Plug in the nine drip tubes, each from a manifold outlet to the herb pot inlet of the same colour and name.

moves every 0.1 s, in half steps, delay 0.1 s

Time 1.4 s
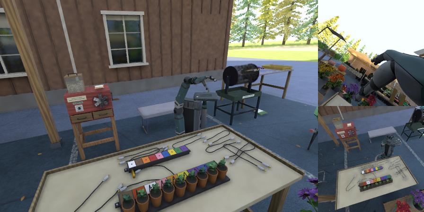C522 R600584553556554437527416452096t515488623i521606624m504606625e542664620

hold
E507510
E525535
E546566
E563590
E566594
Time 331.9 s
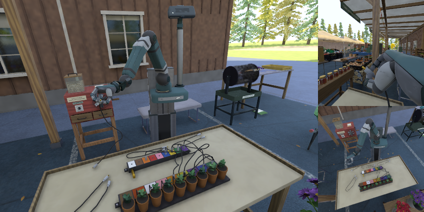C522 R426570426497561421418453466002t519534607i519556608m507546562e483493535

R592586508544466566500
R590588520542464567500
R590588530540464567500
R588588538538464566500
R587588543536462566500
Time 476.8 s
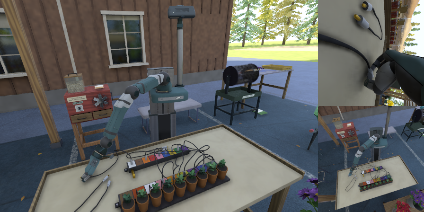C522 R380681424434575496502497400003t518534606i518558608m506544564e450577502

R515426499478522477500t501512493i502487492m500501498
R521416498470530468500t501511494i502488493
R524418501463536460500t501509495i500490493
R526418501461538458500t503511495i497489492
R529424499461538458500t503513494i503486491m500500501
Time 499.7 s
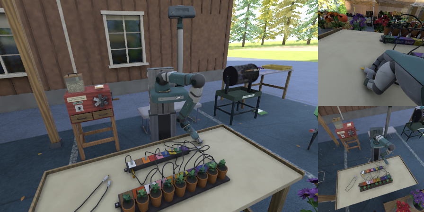C522 R573684505559581503508498400001t518535605i519557607m507544566e561563505

R500494500m500501498
R500482500i504480487m500501498
R501464496499502496500t502519490i504481488
R500448492500506492500t501515492i503484490m500501498
R499426484499512484500t501511495i503488493m500501498
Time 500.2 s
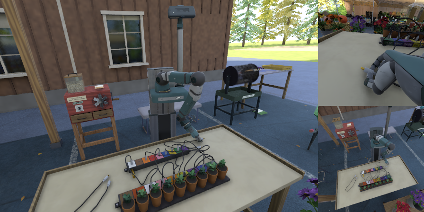C522 R573679505560580502507498400001t518535605i518557608m507545563e561560505

R498408477499518475500t501509496i502490495
R500394467499524465500t501510495i502489494
R500386459498528457500t501513493i503487492m500500501
R499382451498530449500t501515492i503485490
R500380449497528444500t502517491i504483489
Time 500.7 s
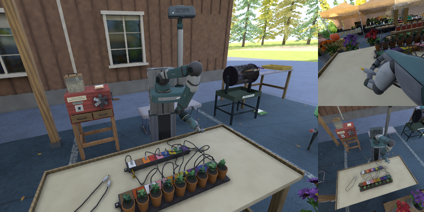C522 R573652496579560488487498401002t518535606i518557608m507546562e555543505

R502378445497524444500t502519489i504481487
R505378444498520447500t503521487i504480485
R514374438499516453500
R525370434497510463500
R529366436497506475500t503520488i504480486
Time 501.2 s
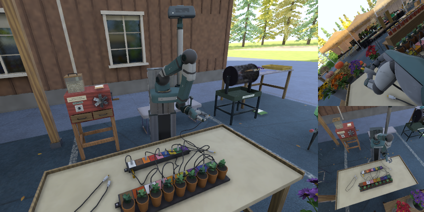C522 R576618481594520471470507405002t518535605i519557608m507546562e546525509

R527364446499504485500
R523358458500502492500
R517356467
R508360479
R500362492t503519489i504481487
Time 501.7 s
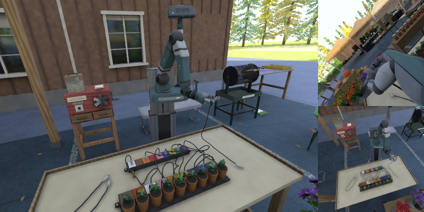C522 R583582469594510469468509406002t518535605i519557608m507546562e528495533

R493372503
R488382508500500500500t503520488i505480486
R493394505
R498406500t502518489i504482487
R500414498t502515492i504485490
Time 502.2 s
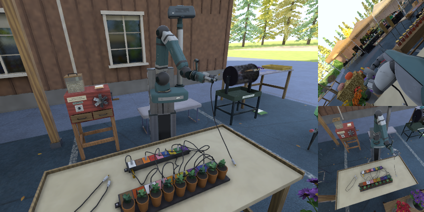C522 R581551470594510468467509406001t518535605i519557608m507546562e507484563

R500420500t501511495i502488493m500500499
R500422500t501509496i502490494
R498428500
R498440500m500500501
R500452500
